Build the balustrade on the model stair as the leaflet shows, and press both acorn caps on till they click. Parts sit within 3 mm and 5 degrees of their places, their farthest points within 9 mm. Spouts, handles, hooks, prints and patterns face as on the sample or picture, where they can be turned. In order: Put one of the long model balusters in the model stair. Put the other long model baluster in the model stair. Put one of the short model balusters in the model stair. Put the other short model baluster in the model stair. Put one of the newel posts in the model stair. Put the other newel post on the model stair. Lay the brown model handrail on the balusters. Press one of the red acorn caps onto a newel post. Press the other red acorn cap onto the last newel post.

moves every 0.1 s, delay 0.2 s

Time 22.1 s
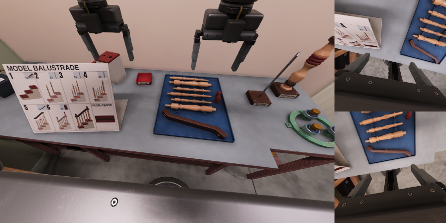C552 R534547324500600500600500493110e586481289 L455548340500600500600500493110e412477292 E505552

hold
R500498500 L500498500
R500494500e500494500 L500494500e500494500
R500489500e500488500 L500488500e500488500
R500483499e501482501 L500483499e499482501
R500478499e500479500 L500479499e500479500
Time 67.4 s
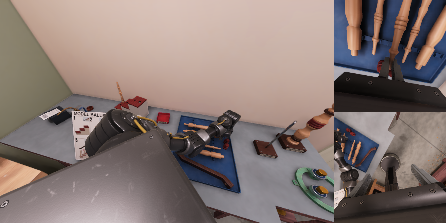C542 R599552253500600500550500414110e599485190 L594672363500600500523500597009e529621321 E560542

L492497506501498499500
L484493514503496497500
L473490522505493495500
L466488526506491494500
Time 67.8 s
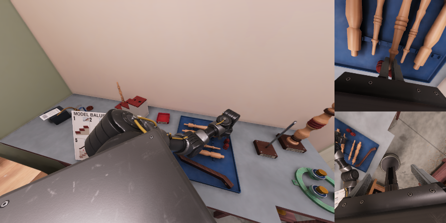C542 R599552253500600500551500414110e599485190 L592672365501600501521499598009e527622321 E560542

L460486529507490494500
L457484531509489493500
L455482531509489492500e463518501
L455482530509489492500e465516499
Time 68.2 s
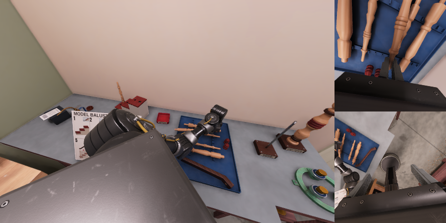C542 R599552252500600500551500414110e599485190 L576665377511599513506486599009e512632323 E560542

L454481528509489493500e467514499
L453481528509489493500
L454481526509489493500
L453480526510489492500
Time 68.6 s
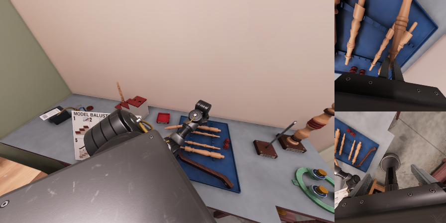C542 R599552253500600500551500414110e599485190 L557658389519594528488474596009e498638322 E560542

L453479525510489493500
L452479524510489493500
L452478524510489493500
L451478523509489493500
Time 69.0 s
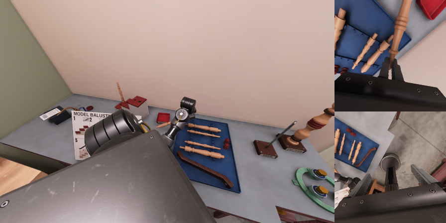C542 R599552253500600500550500414110e599485190 L537649399523587544470464588009e487641320 E560542

L451477523509488493500
L452477522510488494500
L451476522510488494500
L451476522510488494500
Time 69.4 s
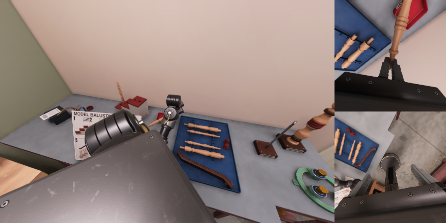C542 R599552253500600500550500414110e599485190 L517640408523578558453456577009e483643318 E560542

L451475522510487494500
L451475522510487494500
L450475521510487494500
L450475520510487495500
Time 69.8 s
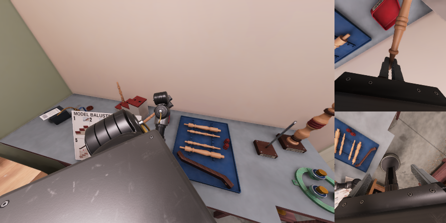C542 R599552253500600500551500414110e599485190 L497629417518567572437452561009e486642318 E560542

L450474519510486495500
L449473519510486495500
L449472519510487494500
L451471518510487495500
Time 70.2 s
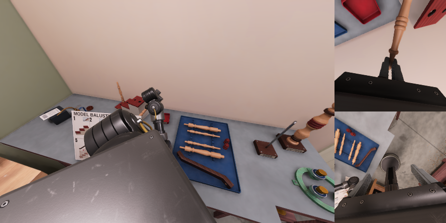C542 R599552253500600500551500414110e599485190 L476619425509554584423450540009e496638324 E560542

L452471517510487494500e515475531
L449471517510486495500e509474532
L449473516510486494500
L449473517510486494500
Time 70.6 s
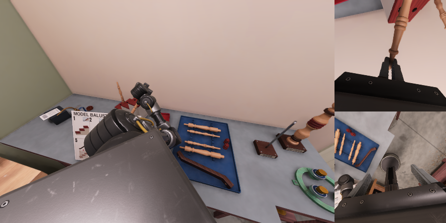C542 R599552253500600500551500414110e599485190 L455607432496542591414452519009e505626338 E560542

L450474517511485495500
L451473518512485495500e496473528
L455475518513486495500e495475524
L459477518514486495500e494476522
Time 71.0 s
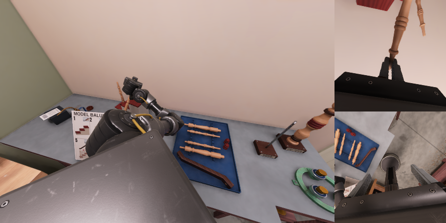C542 R599552253500600500551500414110e599485190 L434596439480529594409458494009e506613351 E560542

L466482517514487494500e497479517
L472486516514488493500e498482514
L479490516514489491500e500484511
L485495514514489490500
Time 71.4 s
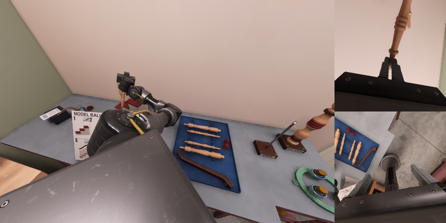C542 R599552253500600500551500414110e599485190 L419589445465513593410470470009e504605359 E560542

L491500512513490490500
L495504510511491490500
L498506507508493491500
L501507505506494493500
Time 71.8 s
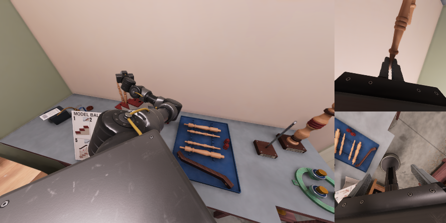C542 R599552252500600500550500414110e599485190 L414588451453502588412489453009e505600361 E560542

L502508503504496495500
L501508502502498497500
L500505500
hold
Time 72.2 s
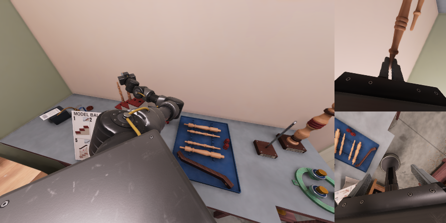C542 R599552253500600500550500414110e599485190 L415592453448500585415499448009e507598361 E560542

hold
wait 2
L500500499
L500502499501500500500
L500503499
